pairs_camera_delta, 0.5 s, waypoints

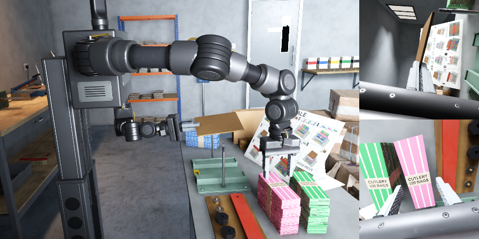R 312 171 923, 4 96 27, -99 7 -11, 67. L 73 27 1229, 98 -8 -20, 15 91 40, 3. Base. Camera 583, -3 -96 -27

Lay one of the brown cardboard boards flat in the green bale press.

R: position x=+0 y=+0 z=+0 | L: position x=+2 y=+127 z=+29 rotation rx=-8.2 ry=-4.6 rz=+5.5 grip=-3 | base forward=+0 left=+0 turn_left=+0.0
